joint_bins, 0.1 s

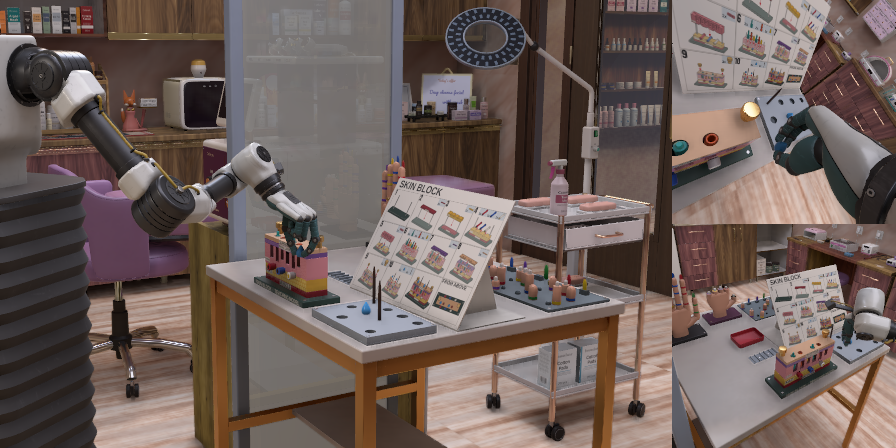R joints -2 42 102 4 -97 87, 363 -535 138, 0 0 -100, 11 -99 0, 11, tips 15 35 124, 24 61 125, 6 60 125, -10 43 56, -22 42 51. Torso joints 438. Base. Camera -1438 -1453 588, 89 41 -19, 42 -91 0

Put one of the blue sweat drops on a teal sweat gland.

140 115 126 116 126 112 0 128 128 128 128 128 128 128 128 128 128 128 128 128 128 128 128 128 128 128
